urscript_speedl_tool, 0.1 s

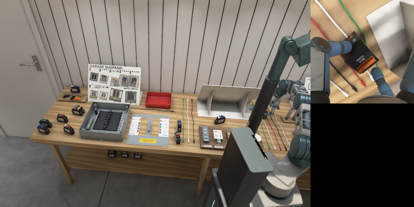R 814 1073 1199, -21 97 15, -18 -19 97, 60, tips 0 -40 158, 124 0 138, 0 40 158, -124 0 138. Base. Camera 1939, 1 65 76, 100 -1 0

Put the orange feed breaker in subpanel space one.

speedl(in_tool([0.000, -0.005, 0.021, 0.00, 0.00, 0.00]), a=5)
rq_move(158)
set_thumb([0.000, 0.000, 0.000])
set_index([0.000, 0.000, 0.000])
set_middle([0.000, 0.000, 0.000])
set_ring([0.000, 0.000, 0.000])
set_base([0.000, 0.000, 0.00])
